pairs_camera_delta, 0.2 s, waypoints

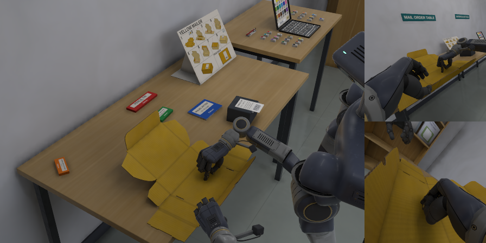R 88 211 1510, -35 90 27, -68 -4 -73, 0, tips 21 44 80, 17 47 124, 6 44 75, -10 40 66, -22 39 60. L 105 284 1265, 9 14 99, 48 86 -16, 26, tips 14 -27 124, 21 -68 125, 4 -68 125, -13 -68 122, -27 -70 109. Base. Camera 1040, 1 -82 -57

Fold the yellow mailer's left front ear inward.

R: position x=+1 y=+8 z=+4 rotation rx=+0.2 ry=+0.3 rz=-0.8 thumb thumb_x=+0 thumb_y=+0 thumb_z=+0 index index_x=+1 index_y=-6 index_z=-2 middle middle_x=+0 middle_y=+0 middle_z=+1 ring ring_x=+0 ring_y=+0 ring_z=+0 little little_x=+0 little_y=+0 little_z=+0 | L: position x=-15 y=+17 z=+17 rotation rx=-1.4 ry=-0.9 rz=-2.2 thumb thumb_x=-1 thumb_y=+0 thumb_z=+0 index index_x=+0 index_y=+0 index_z=+0 middle middle_x=+0 middle_y=+1 middle_z=+0 little little_x=+0 little_y=+0 little_z=+0 | base forward=+0 left=+0 turn_left=+0.0
